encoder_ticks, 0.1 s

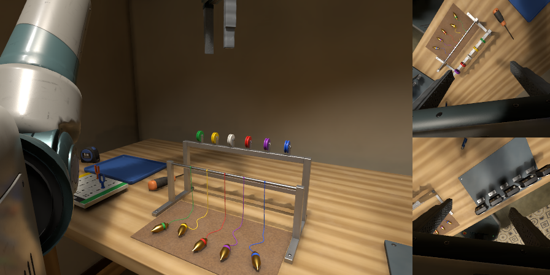R joints 128 -19 -133 19 -28 110 -146, 665 81 336, 0 0 -100, 0 -100 0, 128. L joints -4 139 14 75 137 -107 0, 445 537 412, 0 0 -100, 0 100 0, 128. Torso joints 524. Camera 195 -92 332, 31 92 -24, 95 -32 -1
3506,1836,535,2259,1730,3295,384,128,2003,3632,2207,2898,3610,836,2051,128,524

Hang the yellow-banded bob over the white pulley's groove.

3501,1831,533,2244,1728,3304,380,128,2003,3632,2207,2898,3611,836,2051,122,524
